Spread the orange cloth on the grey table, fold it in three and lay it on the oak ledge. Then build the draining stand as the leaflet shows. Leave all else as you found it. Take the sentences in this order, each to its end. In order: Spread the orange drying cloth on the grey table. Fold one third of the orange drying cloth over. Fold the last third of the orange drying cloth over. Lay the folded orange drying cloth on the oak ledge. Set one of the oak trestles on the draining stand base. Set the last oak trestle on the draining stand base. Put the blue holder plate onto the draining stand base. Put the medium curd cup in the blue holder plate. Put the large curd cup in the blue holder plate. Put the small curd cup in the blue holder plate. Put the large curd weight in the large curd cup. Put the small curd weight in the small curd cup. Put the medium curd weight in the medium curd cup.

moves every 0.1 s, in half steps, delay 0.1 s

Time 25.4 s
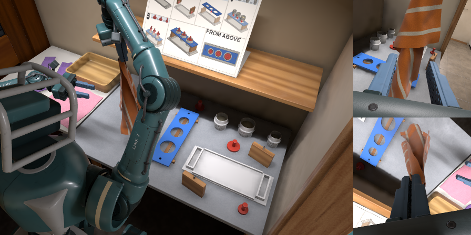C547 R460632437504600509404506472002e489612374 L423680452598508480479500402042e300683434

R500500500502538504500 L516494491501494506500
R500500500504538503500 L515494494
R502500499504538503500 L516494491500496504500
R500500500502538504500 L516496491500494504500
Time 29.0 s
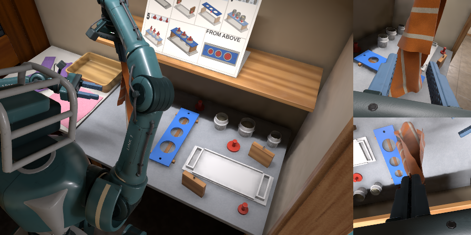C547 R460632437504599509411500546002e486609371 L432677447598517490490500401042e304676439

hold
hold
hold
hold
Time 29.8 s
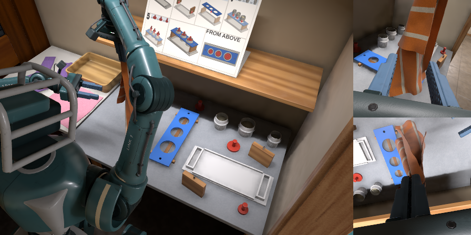C547 R460632437504599509411500546002e486609371 L432677447598517490490500401042e304676439

hold
hold
hold
L516504496501492502500
L531506490499486503500
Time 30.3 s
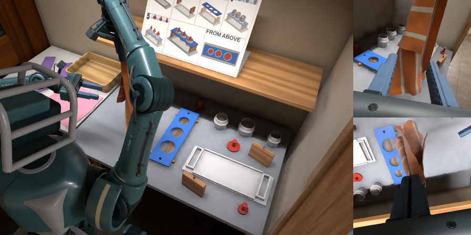C547 R460632437504599509411500546002e486609371 L432677447598517490490500401042e304676439

L538502482498488501500e529414516
R500500500500502500500 L530500484500492500500
R500500500 L514500492500494500500
L507502496
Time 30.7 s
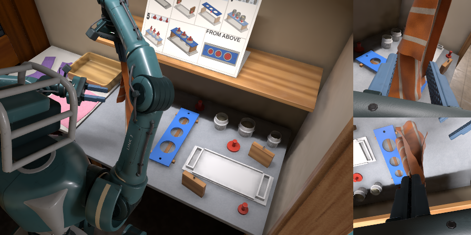C547 R460632437504599509412500547002e486609371 L439678444598518498498500400042e311656441

L509502495498496501500e527422488
L512502498501492502500e534430491
L513502500501492502500
L515504499501494502500
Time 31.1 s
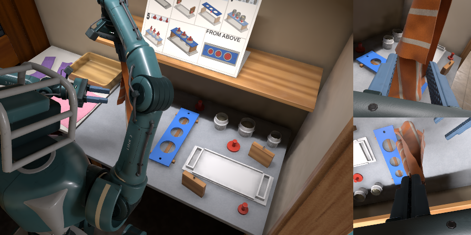C547 R460632437504600509412500547002e486609371 L441678444598518502502500400042e316643440

L514506497501494502500
L526506497501494502500e550454500
L543508500500494500500e564466513
L548510501e564484522
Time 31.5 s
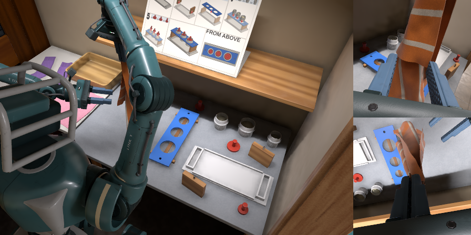C547 R460632437504599509412500547002e486609371 L444679443598519506506500400042e323636439

L545510503e552498524
L528504501e529504516
Le510502506
L500500500
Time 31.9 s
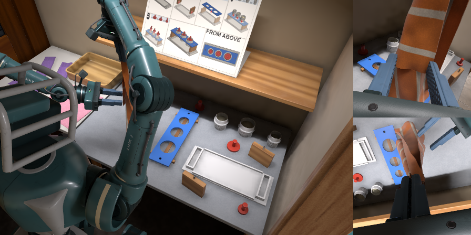C547 R460632437504599509412500547002e486609371 L453681443598519507507500400042e334634444

hold
hold
hold
hold
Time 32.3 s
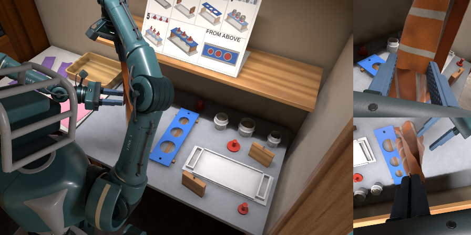C547 R460632437504599509412500547002e486609371 L453681444598518507507500400042e334634444

hold
L486496496
L471494493
L463492490e453512484
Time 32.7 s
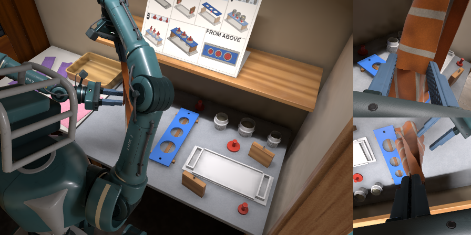C547 R460632437504600509412500547002e486609371 L452681443598519507507500400042e332634444

L468494492e456518490
L481496494e470516496
Le487506498
hold
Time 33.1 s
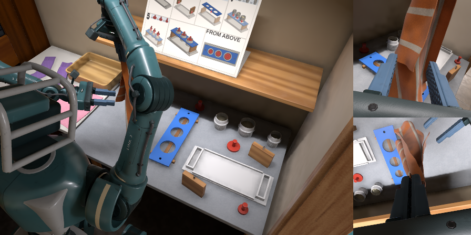C547 R460632437504599509412500547002e486609371 L446679442598518507507500400042e324637441

hold
hold
hold
hold
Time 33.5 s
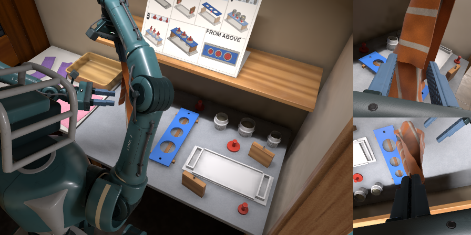C547 R460632437504599509412500547002e486609371 L446679442598519507507500400042e324637441

hold
hold
hold
hold
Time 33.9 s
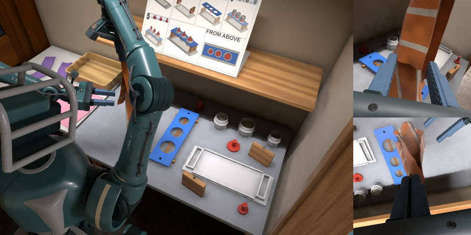C547 R460632437504599509412500547002e486609371 L446679442598519507507500400042e324637441

hold
hold
hold
hold
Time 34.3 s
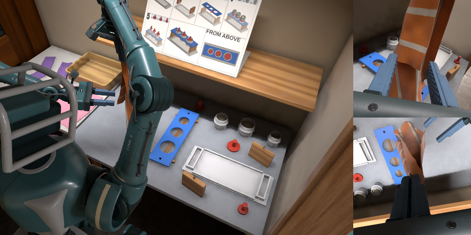C547 R460632437504599509412500547002e486609371 L446679442598519507507500400042e324637441

hold
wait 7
L511504499
L521508498
L527510499
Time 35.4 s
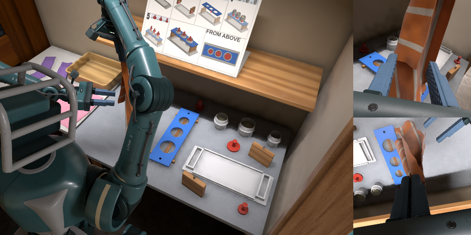C547 R460632437504599509412500547002e486609371 L446679442598518507507500400042e325637441

L528508501
L526508502
L526506502
L516504500
